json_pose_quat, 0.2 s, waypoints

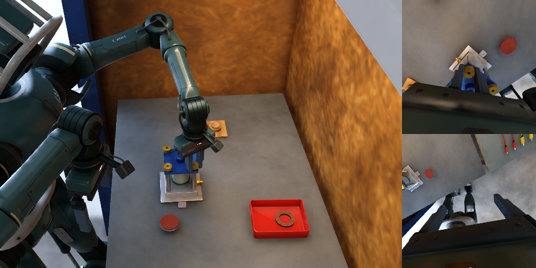R 299 -186 366, 0 0 -100, 0 -100 0, 110. L 437 187 134, 0 0 -100, -73 -68 0, 23. Base. Camera 610 -768 1105, -12 74 -66, 98 17 2
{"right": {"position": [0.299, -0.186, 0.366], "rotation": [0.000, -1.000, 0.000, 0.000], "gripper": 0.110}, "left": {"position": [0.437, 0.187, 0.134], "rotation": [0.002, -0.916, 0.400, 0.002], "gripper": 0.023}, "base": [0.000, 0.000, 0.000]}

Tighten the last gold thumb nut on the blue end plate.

{"left": {"position": [0.437, 0.186, 0.135], "rotation": [0.001, -0.917, 0.400, 0.001], "gripper": 0.034}}
